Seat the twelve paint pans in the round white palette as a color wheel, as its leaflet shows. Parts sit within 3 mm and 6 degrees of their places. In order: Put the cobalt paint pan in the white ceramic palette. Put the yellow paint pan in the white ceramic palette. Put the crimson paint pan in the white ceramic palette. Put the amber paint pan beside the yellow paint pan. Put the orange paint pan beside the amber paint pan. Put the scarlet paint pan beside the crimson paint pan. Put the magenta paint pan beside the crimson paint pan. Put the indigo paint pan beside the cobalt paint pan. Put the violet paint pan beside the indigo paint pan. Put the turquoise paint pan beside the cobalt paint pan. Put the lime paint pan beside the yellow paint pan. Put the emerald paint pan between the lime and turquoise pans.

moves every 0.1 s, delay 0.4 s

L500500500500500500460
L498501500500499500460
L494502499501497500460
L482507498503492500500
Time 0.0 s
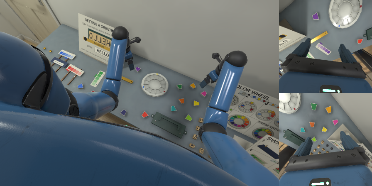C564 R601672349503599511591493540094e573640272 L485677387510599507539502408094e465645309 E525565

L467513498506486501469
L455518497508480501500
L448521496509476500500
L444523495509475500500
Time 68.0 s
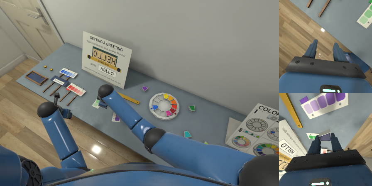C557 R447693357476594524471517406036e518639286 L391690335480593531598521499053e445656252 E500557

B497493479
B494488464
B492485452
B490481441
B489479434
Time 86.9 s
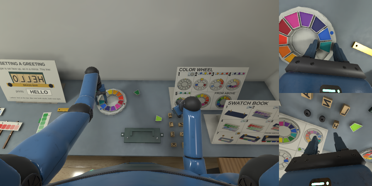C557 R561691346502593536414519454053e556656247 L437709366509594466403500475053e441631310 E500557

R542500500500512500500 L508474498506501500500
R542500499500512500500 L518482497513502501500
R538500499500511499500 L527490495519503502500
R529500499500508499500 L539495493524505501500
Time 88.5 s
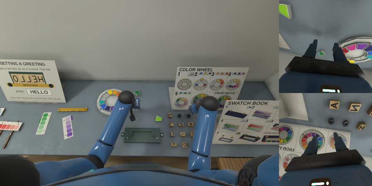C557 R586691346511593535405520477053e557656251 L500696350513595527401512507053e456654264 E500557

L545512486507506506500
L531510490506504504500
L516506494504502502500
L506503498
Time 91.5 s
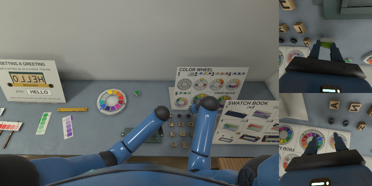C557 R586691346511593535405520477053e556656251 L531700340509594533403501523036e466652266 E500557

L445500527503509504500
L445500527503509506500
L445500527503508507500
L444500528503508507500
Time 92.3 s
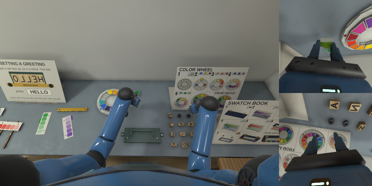C557 R586691346511593535405520477053e556656251 L487696361513594532412496548036e454653269 E500557

L448505526498510497500
L453510523497510495500
L460514519497508494500
L474511512498505495500
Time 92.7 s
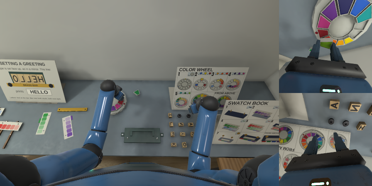C557 R586691346511593535405520477053e556656251 L459697375512595530422491561036e449651278 E500557

L487506506500503498500
L496502502
L500499500500500500500
hold
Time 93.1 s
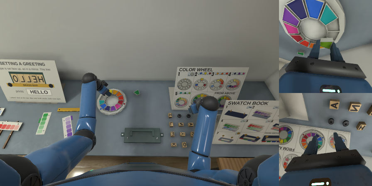C557 R586691346511593535405520477053e557656251 L443702383524594524429500571036e441645290 E500557

hold
L501503501
L502506501
L502508501
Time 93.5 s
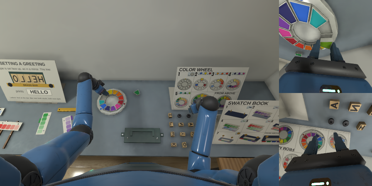C557 R586691346511593535405520477053e556656251 L441703384524594524430500571036e440644291 E500557

L501509500
L501508500
L501506500
L500504499
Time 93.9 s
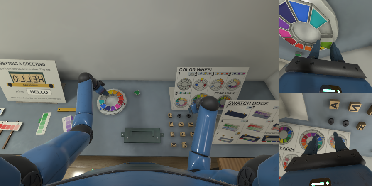C557 R586691346511593535405520477053e557656251 L442705384525594524430500571036e441644292 E500557

L499505499
L500505500
L501504501
hold
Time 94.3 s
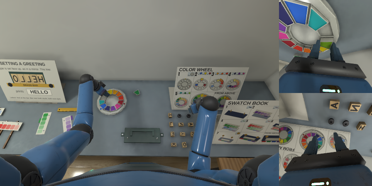C557 R586691346511593535405520477053e556656251 L442707385525594524430500571036e440644292 E500557

hold
L501501500500500500517
hold
hold
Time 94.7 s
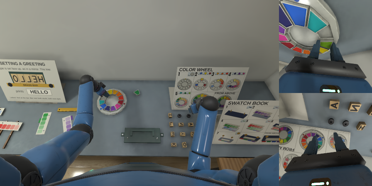C557 R586691346511593535405520477053e557656251 L442709384524594524430500571036e441644292 E500557

hold
hold
hold
hold
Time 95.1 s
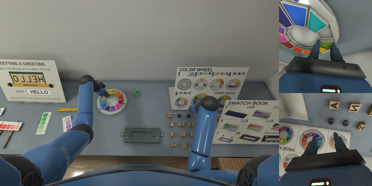C557 R586691346511593535405520477053e557656251 L442709384524594524430500571036e441644292 E500557

hold
L500497500
L500492500
L501484500
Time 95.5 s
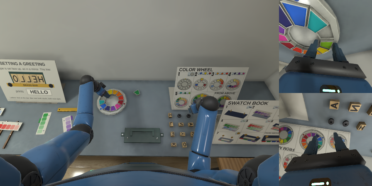C557 R586691346511593535405520477053e556656251 L442709384524594524430500571053e441644292 E500557

L502475500
L510474501502500503500
L522480503503501507500
L535489504504502509500
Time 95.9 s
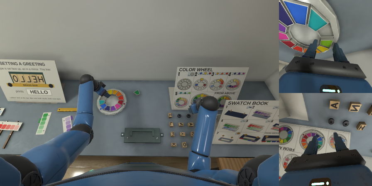C557 R586691346511593535405520477053e557656251 L442705384524594524430500571053e441644292 E500557

L546496505505503509500
L552499505504504506500
L554499505502504502500
L555501504500505498500
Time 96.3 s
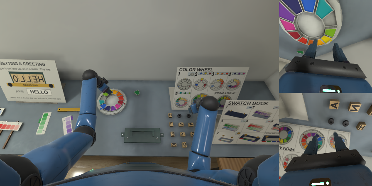C557 R586691346511593535405520477053e557656251 L454697386515595528432489573053e446646290 E500557

L556503503498506494500
L554506503496507491500
L548510502496506489500
L536511501497505491500
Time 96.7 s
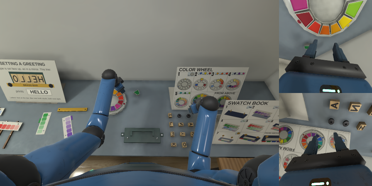C557 R586691346511593535405520477053e556656251 L475697388514594530437485576053e454645291 E500557

L521508500498503494500
L509503500
L502501500
L500500500500500499500
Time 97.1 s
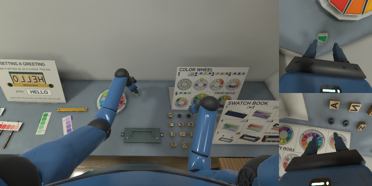C557 R586691346511593535405520477053e556656251 L497701388530593522443498582053e460640298 E500557

hold
hold
L500501500
L500504500
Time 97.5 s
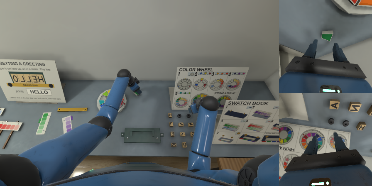C557 R586691346511593535405520477053e557656251 L498702389532592522443500582053e461639299 E500557

L499509500
L499514500500501500500
L500515501
L500514500500500500473
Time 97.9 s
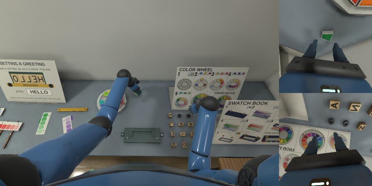C557 R586691346511593535405520477053e556656251 L498703389532592522443500582053e460639299 E500557

L500510500
L500506500
hold
hold
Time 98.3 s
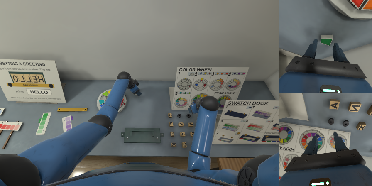C557 R586691346511593535405520477053e557656251 L498709389532592521444500583053e461638300 E500557

L500500499
hold
hold
hold
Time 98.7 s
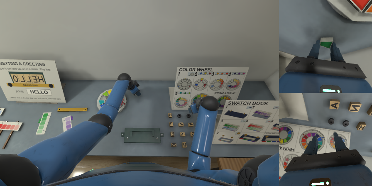C557 R586691346511593535405520477053e557656251 L498711389532592521444500583036e461638301 E500557

L500496500
L499490500
L498478500500499501500
L493469499500498502500
L480471497501493504500
L465480494502488506500
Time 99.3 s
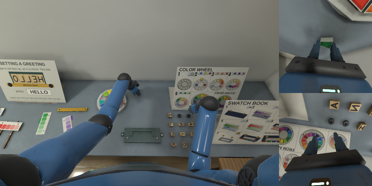C557 R586691346511593535405520477053e556656251 L498709389532592521444500583036e461638300 E500557

L451489491503484507500
L442496490502480507500
L439500489501479504500
L439501488500480501500
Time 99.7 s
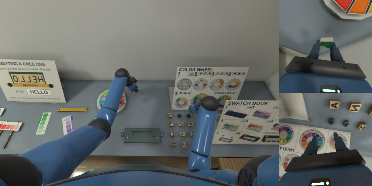C557 R586691346511593535405520477053e556656251 L489697387524594526436495576036e458642294 E500557

L439504487500481497500
L441506488500481494500
L448511489500483493500
L456514491501486494500
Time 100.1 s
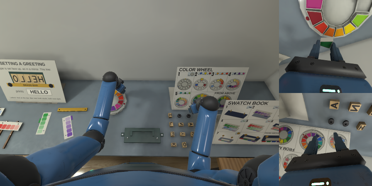C557 R586691346511593535405520477053e557656251 L464696383510594533416490554036e451648284 E500557

L471512494501491496500
L485506497501496498500
L495503499
L499501499500499500500
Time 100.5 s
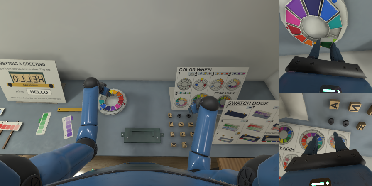C557 R586691346511593535405520477053e557656251 L439701377510593536404499529036e444651278 E500557

hold
hold
L501502501
L501505501
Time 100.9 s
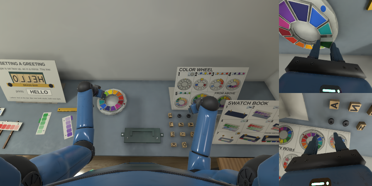C557 R586691346511593535405520477053e556656251 L436703377511592537404500527036e443651276 E500557

L501508501
L500509500
L500508500
L500506500
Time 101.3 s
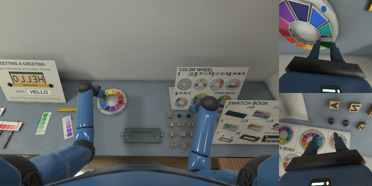C557 R586691346511593535405520477053e557656251 L437704377510592537404500527036e443651277 E500557

L500503500
L500504499
L500505500
hold
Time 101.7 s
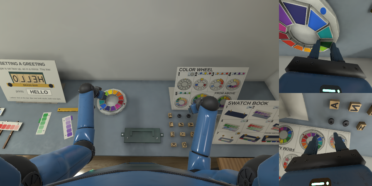C557 R586691346511593535405520477053e556656251 L437707378511592537404500527036e443651277 E500557

hold
hold
L500501500500500500517
hold
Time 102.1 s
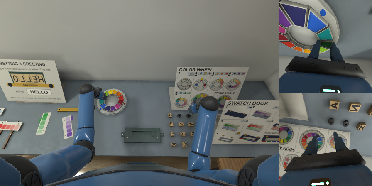C557 R586691346511593535405520477053e556656251 L437708377510592537404500527036e443651277 E500557

hold
hold
hold
L500499500
L500497500
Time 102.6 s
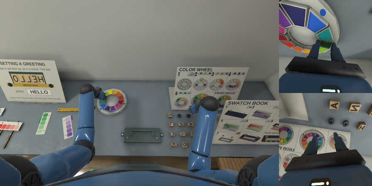C557 R586691346511593535405520477053e557656251 L437709377510592537404500527053e443651277 E500557

L500494500
L499486499500499500500
L499474497500499501500
L495465488499498503500
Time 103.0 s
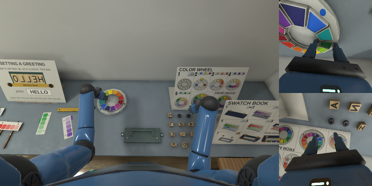C557 R586691346511593535405520477053e557656251 L437708377510592537404500527053e443651277 E500557

L488463475498496505500
L482471463498494506500
L478483452498493506500
L475493446498492505500
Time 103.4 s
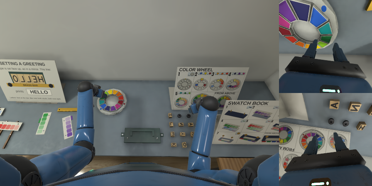C557 R586691346511593535405520477053e557656251 L436698375508593537403498525053e444652275 E500557

L474498444499492504500
L476500447499493503500
L479501453499494503500
L484501464499495503500
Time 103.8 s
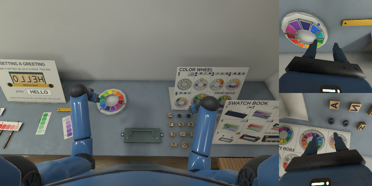C557 R586691346511593535405520477053e556656251 L427689355496594535402491515053e445655260 E500557

L490501479
L495501491500498501500
hold
L500500500
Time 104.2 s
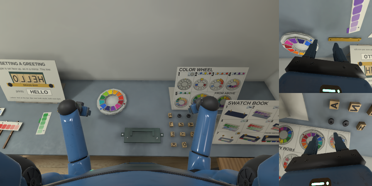C557 R586691346511593535405520477053e557656251 L417689334489594533401486506053e449656243 E500557

hold
hold
hold
hold
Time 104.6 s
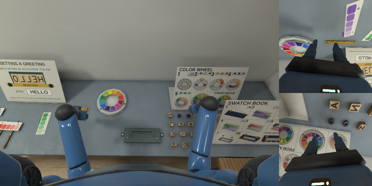C557 R586691346511593535405520477053e557656251 L417689333488594533401486504053e450655241 E500557

hold
hold
hold
hold
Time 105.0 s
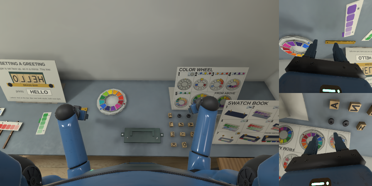C557 R586691346511593535405520477053e557656251 L417689333488594533401486504053e450655241 E500557

hold
hold
hold
hold
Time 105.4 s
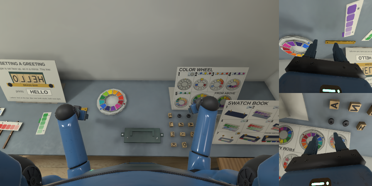C557 R586691346511593535405520477053e557656251 L417689333488594533401486504053e450655241 E500557

done
